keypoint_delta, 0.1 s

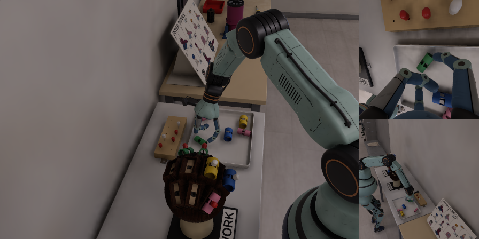R 30 857 889, -28 92 -27, 66 39 65, 58, tips 0 28 102, 35 21 146, -36 20 146. Base. Camera 867, -4 65 75, 100 5 0

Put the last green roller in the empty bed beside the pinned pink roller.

R497509497497498497503502503t500500500i499500500m500500500 B500500500
